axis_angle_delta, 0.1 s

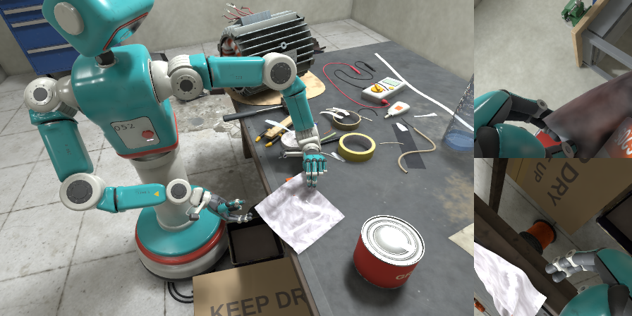R 315 228 16, 30 93 21, 6 20 -98, 45, tips 10 4 83, 15 59 83, 4 58 82, -6 26 44, -14 26 40. L 307 394 47, 79 -21 -57, -55 15 -82, 5, tips 10 -23 82, 16 -38 83, 4 -39 83, -7 -27 44, -14 -26 39. Camera 733 180 552, -75 8 -66, 19 98 -10

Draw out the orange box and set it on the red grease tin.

right position: -1.3 1.1 -0.6; gripper: 3.8; thumb: 0.0 0.3 -0.1; index: 0.0 -0.3 -0.1; middle: 0.0 -0.5 0.0; ring: 0.0 0.1 -0.1; little: 0.0 0.0 0.0
left gripper: 0.6; thumb: 0.0 0.1 0.0; index: 0.0 0.0 0.0; middle: 0.0 0.0 0.0; ring: 0.0 0.0 0.0; little: 0.0 0.0 0.0
